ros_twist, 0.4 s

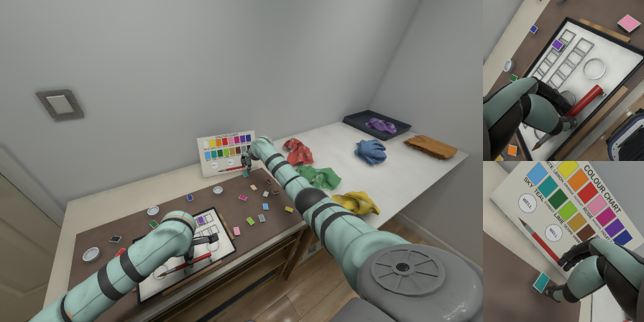R 654 -405 78, 0 0 -100, 99 -13 0, 37, tips 13 15 104, 18 64 105, 4 64 105. L 371 -44 68, -38 4 -92, -92 5 38, 7, tips 13 -28 104, 18 -48 105, 4 -48 105. Base. Camera 114 -46 627, 67 -41 -62, -49 -87 4

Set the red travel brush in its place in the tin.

right_twist: {linear: {x: 0.000, y: 0.000, z: 0.000}, angular: {x: 0.00, y: 0.00, z: 0.00}}
right_gripper: {position: 0.037}
right_thumb: {thumb_x: 0.000, thumb_y: 0.000, thumb_z: 0.000}
right_index: {index_x: 0.000, index_y: 0.000, index_z: 0.000}
right_middle: {middle_x: 0.000, middle_y: 0.000, middle_z: 0.000}
left_twist: {linear: {x: -0.006, y: -0.019, z: -0.032}, angular: {x: -0.03, y: 0.29, z: 0.14}}
left_gripper: {position: 0.000}
left_thumb: {thumb_x: 0.000, thumb_y: 0.003, thumb_z: 0.003}
left_index: {index_x: 0.001, index_y: -0.003, index_z: 0.003}
left_middle: {middle_x: 0.000, middle_y: -0.003, middle_z: 0.002}
cmd_vel: {linear: {x: 0.000, y: 0.000}, angular: {z: 0.000}}
